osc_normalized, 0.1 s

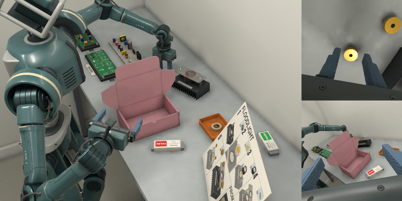R 349 -296 393, 23 97 -12, 96 -25 -12, 110. L 422 495 32, 1 -1 -100, 84 -54 1, 42. Base. Camera 584 -1323 1267, -11 78 -61, 99 8 -7

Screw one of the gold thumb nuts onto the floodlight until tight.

[0.000, 0.000, 0.000, 0.000, 0.000, 0.000, -1.00, -0.001, 0.003, -0.021, 0.000, 0.000, 0.000, 0.24, 0.000, 0.000, 0.000]
